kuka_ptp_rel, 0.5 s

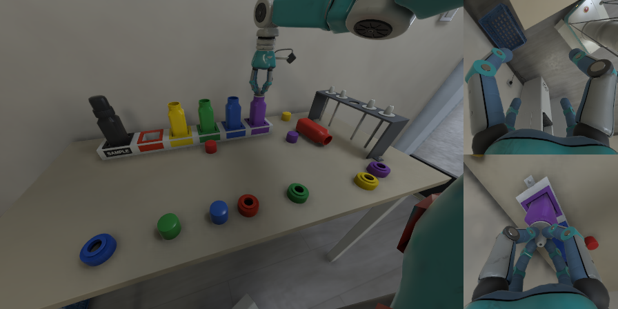R joints 58 51 -38 46 66 -91 -85, 575 -494 175, 3 -2 -100, 9 100 -1, 13, tips 0 -12 122, 12 0 122, 0 15 122, -15 0 122. L joints 94 89 -84 128 -74 83 -34, 349 327 326, -1 1 -100, 0 -100 -1, 100, tips 0 57 123, 57 0 123, 0 -57 123, -57 0 123. Torso joints 496. Base. Head -36 38. Camera 146 -51 342, 64 -46 -62, -59 -81 0

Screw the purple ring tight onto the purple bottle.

R: GRIP(22.5)
R: SET_thumb({thumb_x 0.0, thumb_y -6.5, thumb_z 0.3})
R: SET_index({index_x 7.2, index_y 0.0, index_z 0.2})
R: SET_middle({middle_x 0.0, middle_y 3.3, middle_z 0.3})
R: SET_ring({ring_x -4.8, ring_y 0.0, ring_z 0.5})
L: GRIP(100.4)
